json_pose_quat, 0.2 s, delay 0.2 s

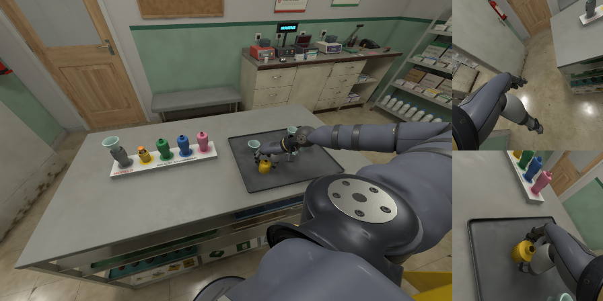R 348 -482 40, 0 0 -100, 96 30 0, 44, tips 15 16 124, 24 75 126, 7 75 126, -10 40 66, -21 39 60. L 349 505 295, 0 0 -100, -100 0 0, 96, tips 15 12 123, 21 -106 124, 4 -106 125, -13 -107 122, -28 -104 102. Base. Head -41 45. Camera 112 -53 580, 54 -46 -70, -65 -76 0
{"right": {"position": [0.348, -0.482, 0.040], "rotation": [0.000, -0.594, -0.805, -0.002], "gripper": 0.044, "thumb": [0.015, 0.016, 0.124], "index": [0.024, 0.075, 0.126], "middle": [0.007, 0.075, 0.126], "ring": [-0.010, 0.040, 0.066], "little": [-0.021, 0.039, 0.060]}, "left": {"position": [0.349, 0.505, 0.295], "rotation": [0.000, 0.707, -0.707, 0.000], "gripper": 0.096, "thumb": [0.015, 0.012, 0.123], "index": [0.021, -0.106, 0.124], "middle": [0.004, -0.106, 0.125], "ring": [-0.013, -0.107, 0.122], "little": [-0.028, -0.104, 0.102]}, "base": [0.000, 0.000, 0.000], "head": [-0.708, 0.781]}

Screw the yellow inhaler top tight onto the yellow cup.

{"right": {"position": [0.363, -0.466, 0.057], "rotation": [0.000, -0.587, -0.810, -0.002], "gripper": 0.027, "thumb": [0.016, 0.032, 0.122], "index": [0.023, 0.068, 0.125], "middle": [0.006, 0.068, 0.123], "ring": [-0.010, 0.040, 0.063], "little": [-0.021, 0.039, 0.057]}}
